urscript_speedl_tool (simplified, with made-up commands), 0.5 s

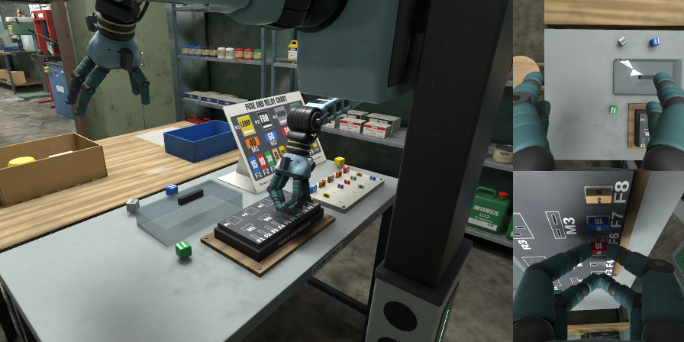R 70 404 738, -22 92 -31, 76 -4 -65, 11, tips 19 -13 129, 19 15 131, -19 5 127, -19 -4 127. L -285 124 665, -34 89 30, 67 0 74, 112, tips 19 66 131, 19 -66 131, -19 -66 131, -19 66 131. Base. Camera 491, 0 38 92, 100 0 0

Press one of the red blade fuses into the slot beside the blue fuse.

right: speedl(in_tool([0.004, 0.001, 0.014, 0.00, 0.00, 0.00]), a=5)
right: rq_move(255)
right: set_thumb([0.000, 0.000, 0.000])
right: set_index([0.000, 0.000, 0.000])
right: set_middle([0.000, 0.000, 0.000])
right: set_ring([0.000, 0.000, 0.000])
left: speedl(in_tool([0.000, 0.000, 0.000, 0.00, 0.00, 0.00]), a=5)
left: rq_move(0)
left: set_thumb([0.000, 0.000, 0.000])
left: set_index([0.000, 0.000, 0.000])
left: set_middle([0.000, 0.000, 0.000])
left: set_ring([0.000, 0.000, 0.000])
set_base([0.000, 0.000, 0.000])
